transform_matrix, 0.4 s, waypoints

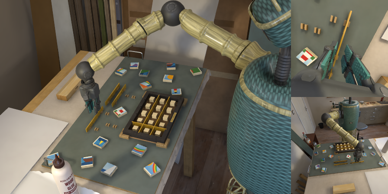R 872 -63 1004, 0 0 -100, 100 2 0, 22. Base. Camera 86 961 2073, 34 -70 -63, -92 -38 -8
matrix: -0.016 1.000 -0.004 0.872 1.000 0.016 0.000 -0.063 0.000 -0.004 -1.000 1.004; gripper: 0.022
base: 0.000 0.000 0.000

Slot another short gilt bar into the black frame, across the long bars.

matrix: -0.016 1.000 -0.004 0.871 1.000 0.016 0.001 -0.059 0.001 -0.004 -1.000 0.989; gripper: 0.012
